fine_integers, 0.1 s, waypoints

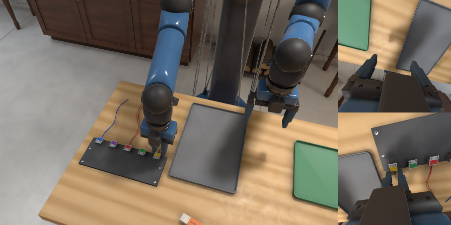R 599 -191 23, 0 0 -100, -8 -100 0, 20. L 510 97 136, 0 0 -100, 0 -100 0, 94. Camera 1044 -62 743, -63 -14 -76, -21 98 0
59894,-19098,2332,-31380,1313,-48,1957,50982,9708,13567,-31415,2,3,9400

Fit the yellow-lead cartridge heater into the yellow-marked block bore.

58909,-19331,4332,-31428,1187,20,5958,50985,9694,13560,-31414,5,3,9400
